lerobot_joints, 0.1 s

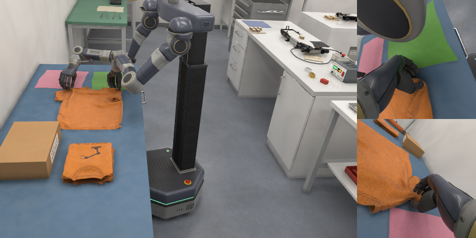R joints 21 33 9 58 52 -84 -86, 571 -251 828, 19 28 -94, 54 77 34, 27, tips 15 26 125, 21 67 125, 4 68 125, -13 68 122, -28 70 109. L joints -12 48 -78 82 46 -71 3, 293 -177 828, -2 25 -97, -9 96 25, 27, tips 15 -26 125, 21 -68 125, 4 -68 125, -12 -68 122, -28 -70 109. Torso joints 609. Base. Camera 723 1607 1727, -37 -77 -52, -92 39 7
{"right_j1.pos": 21.1, "right_j2.pos": 32.6, "right_j3.pos": 8.5, "right_j4.pos": 57.9, "right_j5.pos": 51.9, "right_j6.pos": -84.4, "right_j7.pos": -86.1, "right_grip.pos": 28, "right_thumb_x.pos": 15.2, "right_thumb_y.pos": 25.7, "right_thumb_z.pos": 124.7, "right_index_x.pos": 20.8, "right_index_y.pos": 67.4, "right_index_z.pos": 125.3, "right_middle_x.pos": 4.2, "right_middle_y.pos": 67.8, "right_middle_z.pos": 125.0, "right_ring_x.pos": -12.5, "right_ring_y.pos": 68.2, "right_ring_z.pos": 122.0, "right_little_x.pos": -28.0, "right_little_y.pos": 69.8, "right_little_z.pos": 109.4, "left_j1.pos": -11.8, "left_j2.pos": 48.3, "left_j3.pos": -77.9, "left_j4.pos": 81.5, "left_j5.pos": 45.8, "left_j6.pos": -70.5, "left_j7.pos": 2.8, "left_grip.pos": 28, "left_thumb_x.pos": 14.9, "left_thumb_y.pos": -26.2, "left_thumb_z.pos": 124.5, "left_index_x.pos": 21.2, "left_index_y.pos": -67.8, "left_index_z.pos": 125.2, "left_middle_x.pos": 3.7, "left_middle_y.pos": -68.1, "left_middle_z.pos": 125.4, "left_ring_x.pos": -12.5, "left_ring_y.pos": -68.5, "left_ring_z.pos": 121.7, "left_little_x.pos": -27.6, "left_little_y.pos": -70.5, "left_little_z.pos": 109.3, "t1.pos": 609.2, "forward.pos": 0.0, "left.pos": 0.0, "turn_left.pos": 0.0}

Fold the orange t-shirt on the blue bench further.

{"right_j1.pos": 20.4, "right_j2.pos": 32.7, "right_j3.pos": 7.3, "right_j4.pos": 64.5, "right_j5.pos": 48.5, "right_j6.pos": -86.5, "right_j7.pos": -78.8, "right_grip.pos": 37, "right_thumb_x.pos": 15.2, "right_thumb_y.pos": 20.7, "right_thumb_z.pos": 124.7, "right_index_x.pos": 20.8, "right_index_y.pos": 72.4, "right_index_z.pos": 125.3, "right_middle_x.pos": 4.2, "right_middle_y.pos": 72.8, "right_middle_z.pos": 125.0, "right_ring_x.pos": -12.6, "right_ring_y.pos": 73.2, "right_ring_z.pos": 122.0, "right_little_x.pos": -28.0, "right_little_y.pos": 74.9, "right_little_z.pos": 109.4, "left_j1.pos": -9.3, "left_j2.pos": 49.1, "left_j3.pos": -77.6, "left_j4.pos": 86.5, "left_j5.pos": 45.5, "left_j6.pos": -71.3, "left_j7.pos": 6.0, "left_grip.pos": 37, "left_thumb_x.pos": 14.9, "left_thumb_y.pos": -21.2, "left_thumb_z.pos": 124.5, "left_index_x.pos": 21.2, "left_index_y.pos": -72.8, "left_index_z.pos": 125.2, "left_middle_x.pos": 3.7, "left_middle_y.pos": -73.1, "left_middle_z.pos": 125.3, "left_ring_x.pos": -12.5, "left_ring_y.pos": -73.5, "left_ring_z.pos": 121.7, "left_little_x.pos": -27.6, "left_little_y.pos": -75.5, "left_little_z.pos": 109.3, "t1.pos": 610.5, "forward.pos": 0.0, "left.pos": 0.0, "turn_left.pos": 0.0}
